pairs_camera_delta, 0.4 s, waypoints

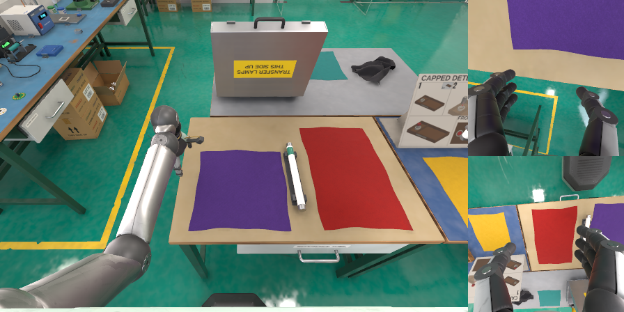R 505 -25 395, 0 62 78, -100 0 0, 101, tips 0 -61 146, 23 57 147, 0 57 147, -23 57 147. L -196 8 817, 0 48 88, 0 88 -48, 101, tips 0 61 146, 23 -57 147, 0 -57 147, -23 -57 147. Base. Head 0 52. Camera 1523, 0 -62 -79

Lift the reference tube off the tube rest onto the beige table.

R: position x=-1 y=+0 z=-1 rotation rx=+0.0 ry=+0.0 rz=+0.0 grip=-27 thumb thumb_x=+0 thumb_y=+11 thumb_z=-1 index index_x=+0 index_y=-18 index_z=-1 middle middle_x=+0 middle_y=-18 middle_z=-1 ring ring_x=+0 ring_y=-18 ring_z=-1 | L: position x=+0 y=+0 z=+0 grip=-26 thumb thumb_x=+0 thumb_y=-11 thumb_z=-1 index index_x=+0 index_y=+17 index_z=+0 middle middle_x=+0 middle_y=+17 middle_z=+0 ring ring_x=+0 ring_y=+17 ring_z=+0 | base forward=+0 left=+0 turn_left=+0.0
